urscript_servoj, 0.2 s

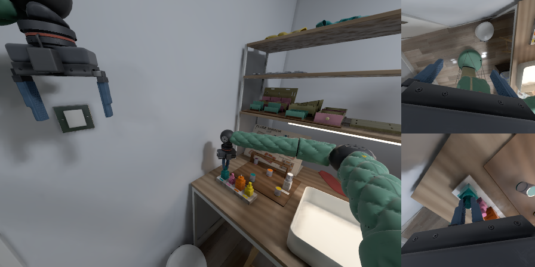R joints 88 57 -92 96 88 -86 47, 815 -384 114, 0 -1 -100, -12 -99 1, 14. L joints 130 48 -86 120 -49 104 -101, 500 152 562, 0 0 -100, 0 -100 0, 110. Torso joints 604. Base. Camera 152 -27 623, 90 -26 -35, -27 -96 0
servoj([1.5411, 0.9865, -1.6108, 1.6826, 1.5349, -1.5040, 0.8211]) # right
rq_move(223) # right
servoj([2.2737, 0.8315, -1.4967, 2.0944, -0.8507, 1.8172, -1.7672]) # left
rq_move(0) # left
set_torso([0.604])
set_base([0.000, 0.000, 0.0000])

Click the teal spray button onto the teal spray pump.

servoj([1.5443, 0.9895, -1.6072, 1.6864, 1.5372, -1.5089, 0.8215]) # right
rq_move(237) # right
servoj([2.2759, 0.8328, -1.4953, 2.0975, -0.8487, 1.8169, -1.7648]) # left
set_base([0.000, 0.000, -0.0004])
